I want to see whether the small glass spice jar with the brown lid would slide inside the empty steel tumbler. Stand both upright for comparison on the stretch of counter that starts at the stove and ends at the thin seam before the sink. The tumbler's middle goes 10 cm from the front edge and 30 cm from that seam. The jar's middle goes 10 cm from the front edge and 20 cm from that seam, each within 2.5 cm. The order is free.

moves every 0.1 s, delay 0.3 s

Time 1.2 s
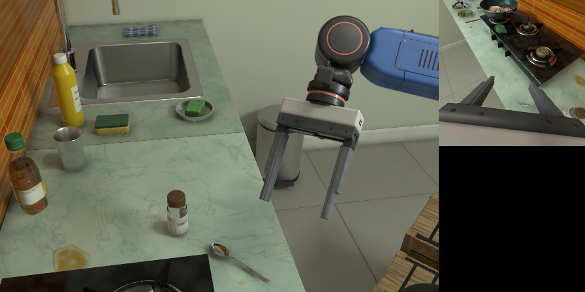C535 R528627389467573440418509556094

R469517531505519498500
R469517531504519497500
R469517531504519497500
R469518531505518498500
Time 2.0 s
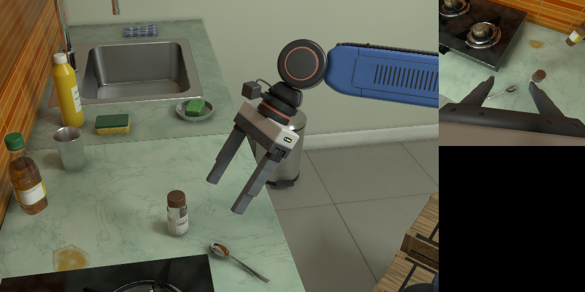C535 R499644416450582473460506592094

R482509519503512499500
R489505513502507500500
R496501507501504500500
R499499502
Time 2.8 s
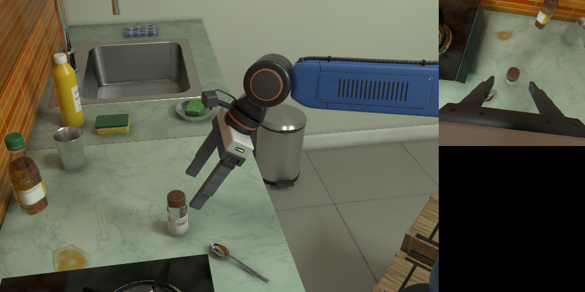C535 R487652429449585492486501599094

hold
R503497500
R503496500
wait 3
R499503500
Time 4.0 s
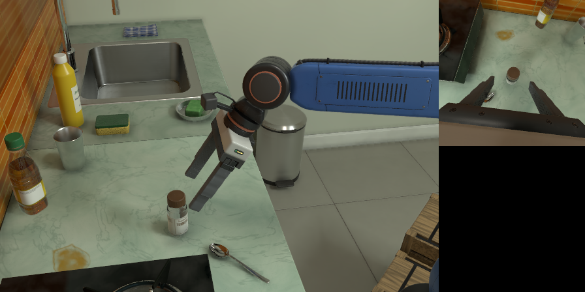C535 R484656428449585492486501599094

R487523498
R490518498
R493511499
R496505500
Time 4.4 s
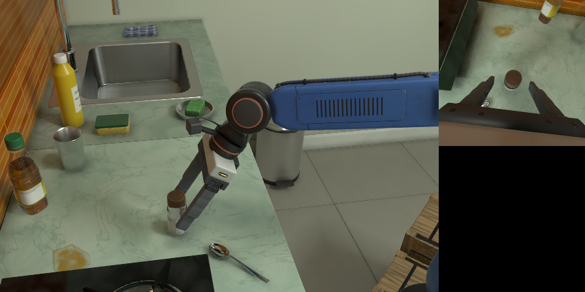C535 R478668428449586492486501599094

R499501500
hold
hold
R501498500500500500460
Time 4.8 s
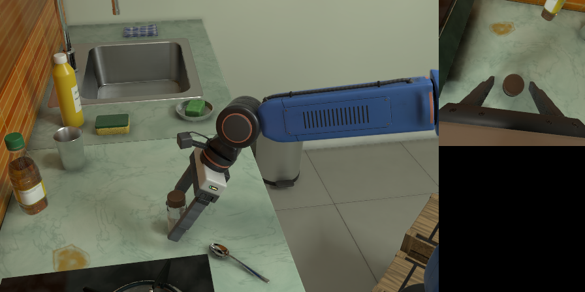C535 R475673427449585492486501599094

R501498500500500500460
R501498500500500500460
hold
hold
R501497500500500500468
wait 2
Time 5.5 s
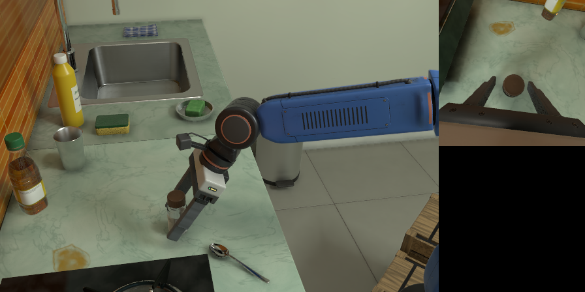C535 R474674427449586492486501599056

hold
hold
R502496500
R502491501500500501495
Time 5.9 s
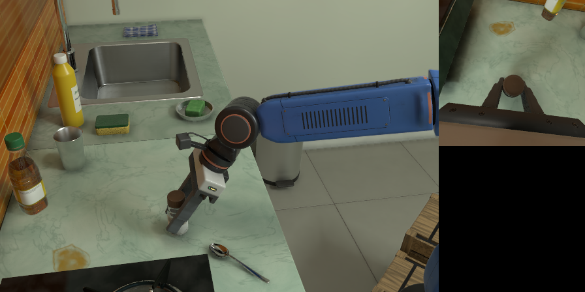C535 R474673427449586492486501599043

R503483504
R505476508
R506476510
R506481511
R506489508
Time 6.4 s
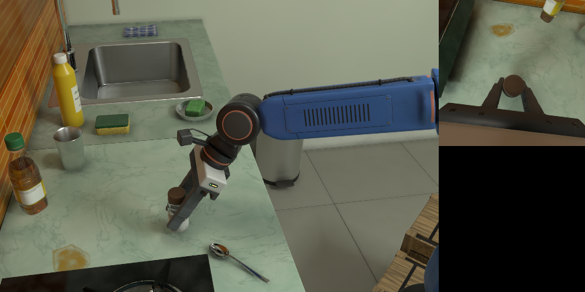C535 R475669428448585492486500599043

R503494504
R502497501501500500500
hold
hold
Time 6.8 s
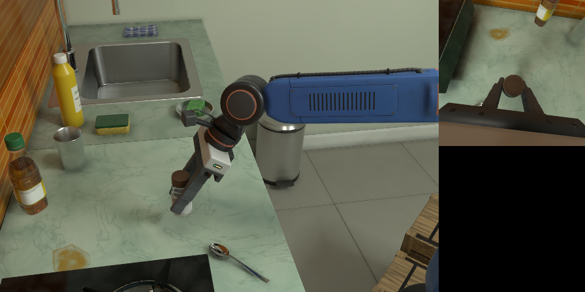C535 R477663432448585492486501599043

R504497506
R507497513500501500500
R513496524500503500500
R518496534500505500500
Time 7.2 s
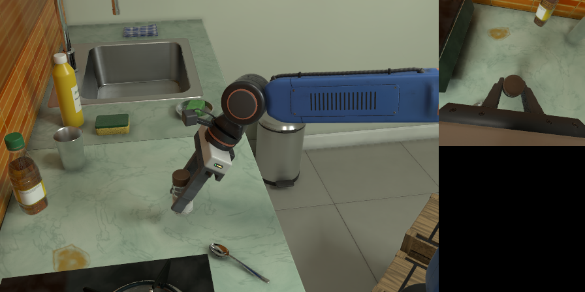C535 R477663432448585493486500599043

R521497542500506500500
R523498546500508500500
R524497548501509500500
R524498547501508499500
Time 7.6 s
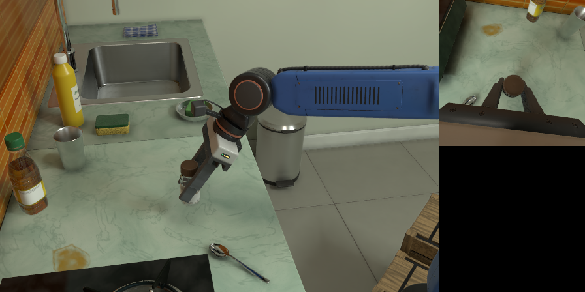C535 R483662444448585495491501600043

R523501544501507499500
R521505540501506500500
R517511532501504500500
R513516523
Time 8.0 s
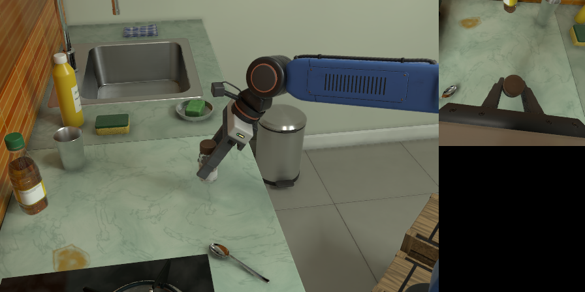C535 R493663467448585501503501600043

R508518514500502499500
R505516507
R502511503
R501506501500500500522
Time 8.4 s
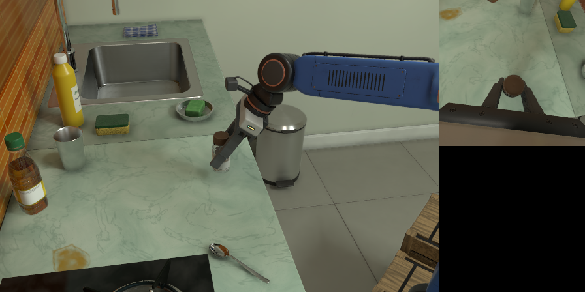C535 R498669477448585503507500600043

R501502500
hold
hold
hold
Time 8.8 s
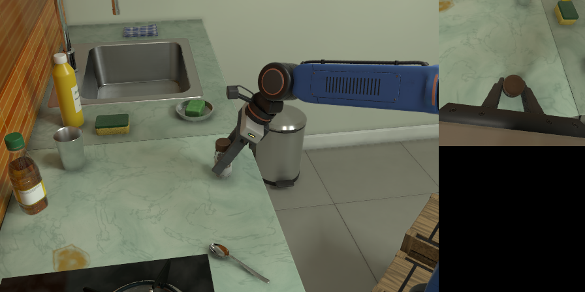C535 R499674478448586504508500600051

hold
R502491500
R503483500
R504471500
R505463500
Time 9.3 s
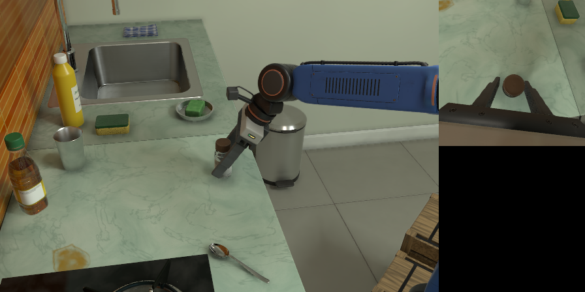C535 R499674478449586504508500600065

R503462501
R497468501
R481475502
R466480504
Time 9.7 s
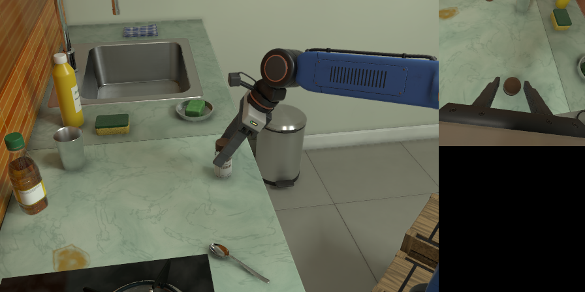C535 R500661478448586504508500600065

R455486506500500501500
R450490505500500502540
R449493505500500502540
R449494506500500502540
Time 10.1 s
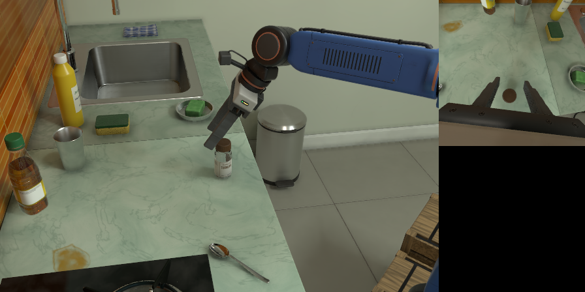C535 R487651480449586504508500600065

R448495506500500502540
R448496506500500502513
R448497506
R449497506501500502500
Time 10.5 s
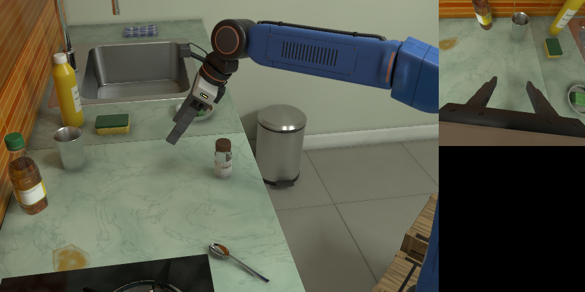C535 R463649482448585504508500600105

R448498506501500503500
R448498506
R448500506500500502500
R450500506500500502500
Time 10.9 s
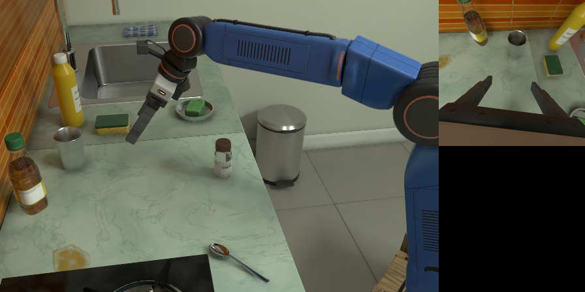C535 R443649484447584505508500600108

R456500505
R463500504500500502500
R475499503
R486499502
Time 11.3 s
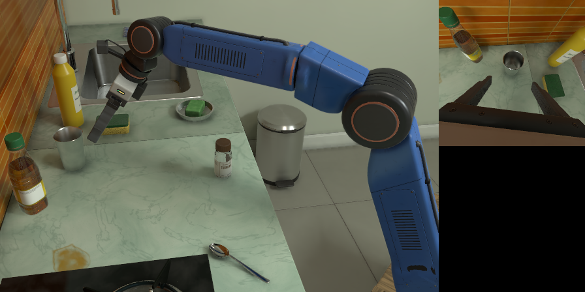C535 R418650487445584505508500600108

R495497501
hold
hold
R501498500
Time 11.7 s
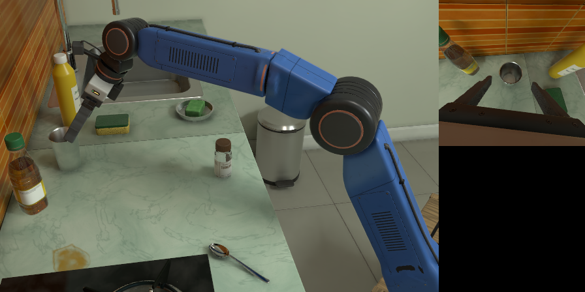C535 R410650487444583505508500600108

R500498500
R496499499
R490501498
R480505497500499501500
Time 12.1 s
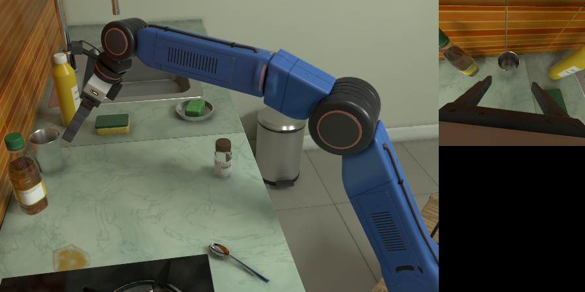C535 R410650487444583505508500600108

R471508496500498501500
R465515496500498501500
R464519497500498501500
R469520498
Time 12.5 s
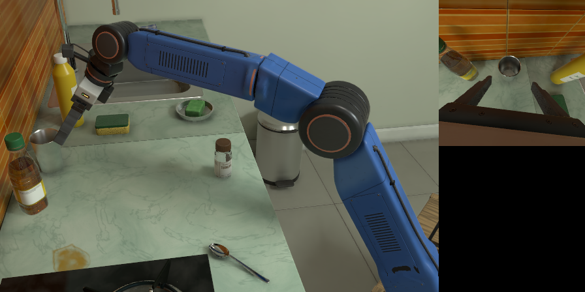C535 R401653486444583504507500600108

R475519498
R482516499
R487513500
R493508501
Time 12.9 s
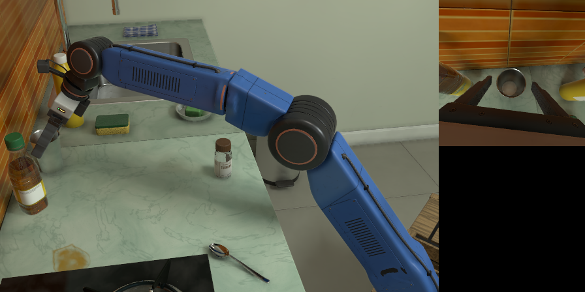C535 R387663485444583503505500600108

R497505500
R500500500
hold
R501497501500500500461
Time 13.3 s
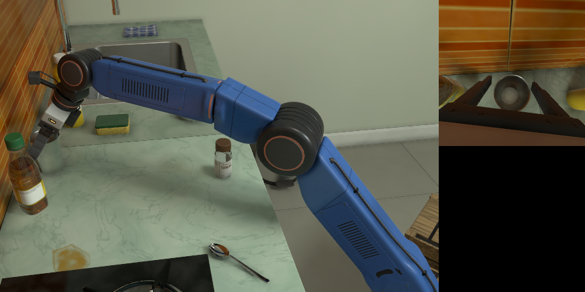C535 R382668485443582503505500600108

hold
hold
hold
hold
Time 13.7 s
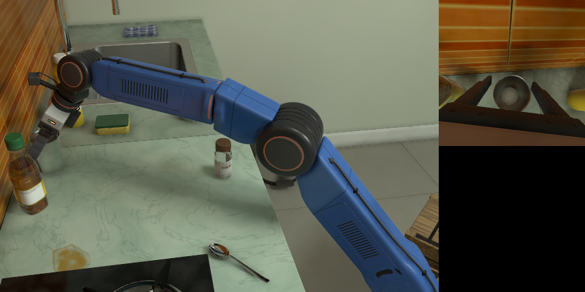C535 R382668485443582503505500600108

hold
hold
R502493500
R503487499
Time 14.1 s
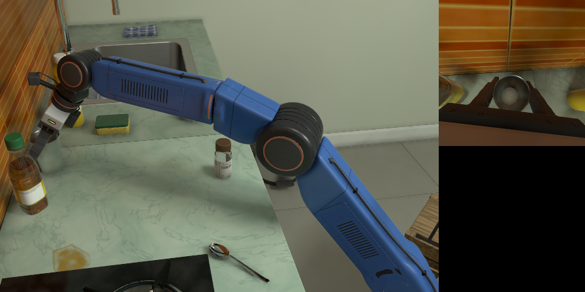C535 R382668485443582503505500600071

R507479498
R511473497
R513476497
R512485497
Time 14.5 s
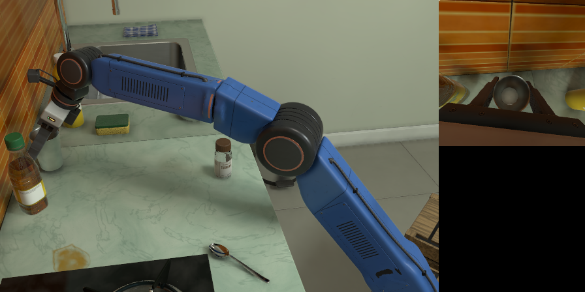C535 R383664484443582503505500600071

R507493499
hold
hold
R502497500
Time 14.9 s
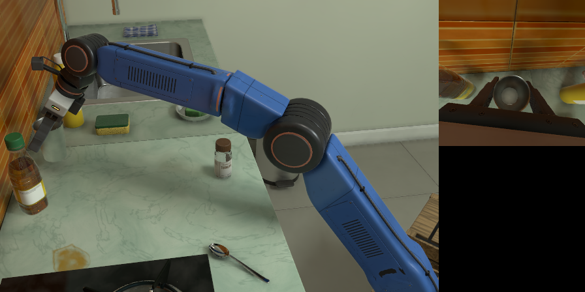C535 R388658483443582503505500600071

R503497499
R508497497
R515496493
R528496487
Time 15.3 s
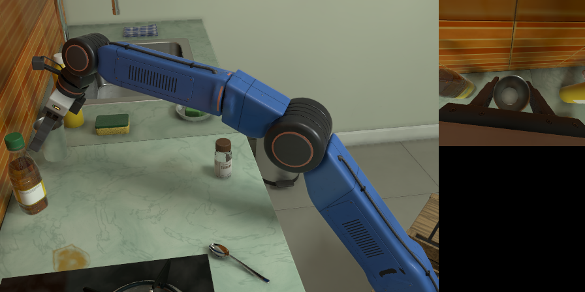C535 R388658483443582503505500600071

R539496481500499500500
R548495479
R551496479
R552497479
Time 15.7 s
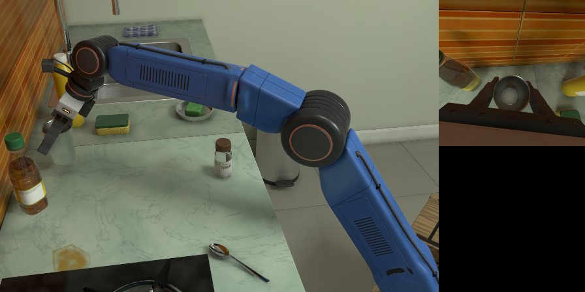C535 R399658478443582502504500600071

R552497480500499499500
R553497481
R553497482
R554497483500499499500
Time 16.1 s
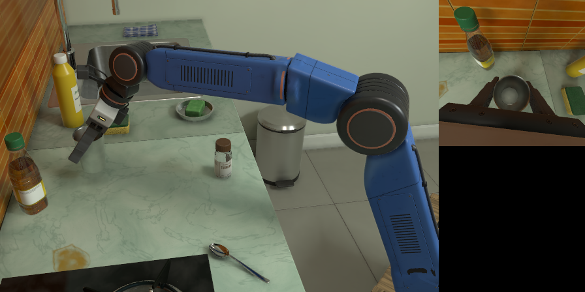C535 R421657469443582502504500600071

R554497484
R554497485499499499500
R554497486
R554498488500499499500
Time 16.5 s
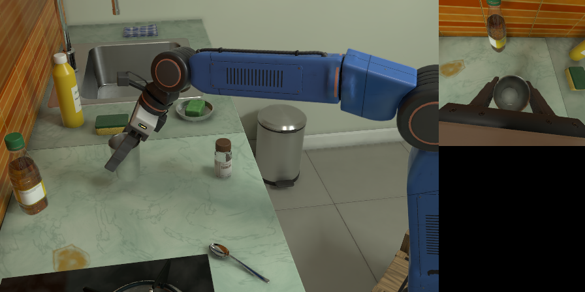C535 R444657462443582502503499600071

R554498488
R555497489500499499500
R555497491
R554499494
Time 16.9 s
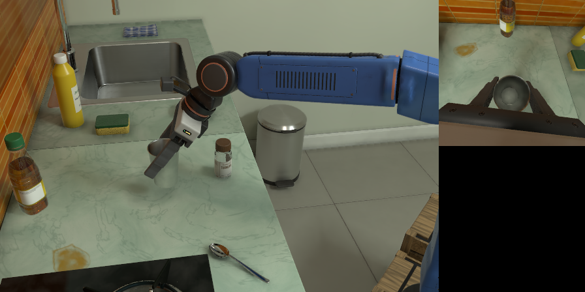C535 R467657456443582501501500600071

R550502496
R541509499
R531516500
R519519500
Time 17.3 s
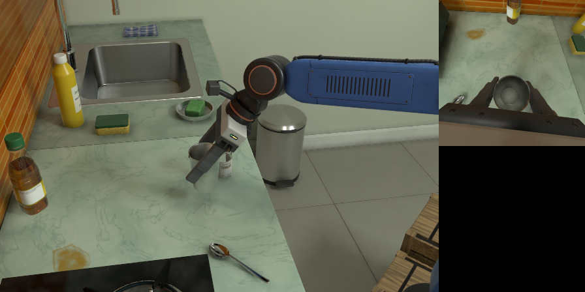C535 R490658453443582501501500600071

R510518500
R505513500500500500500
R503507500500500500523
R502502500
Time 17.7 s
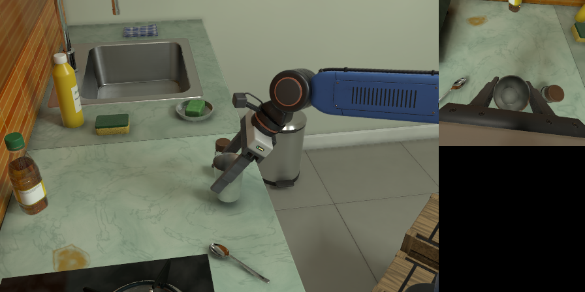C535 R499666453443582500501500600071

hold
hold
hold
hold
